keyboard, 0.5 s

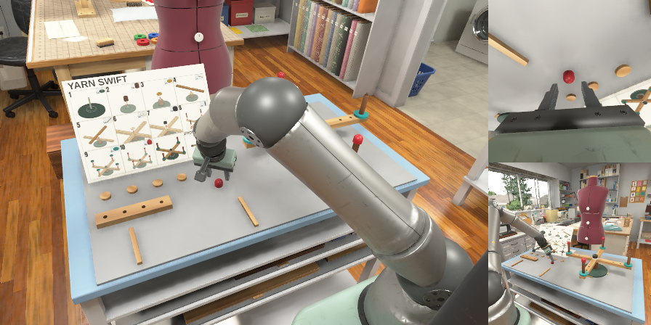R -45 661 770, 8 93 37, -98 0 22, 46. Base. Camera 714, 3 62 78, 100 -5 0

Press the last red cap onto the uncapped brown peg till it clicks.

> d1 f27 w1 x40
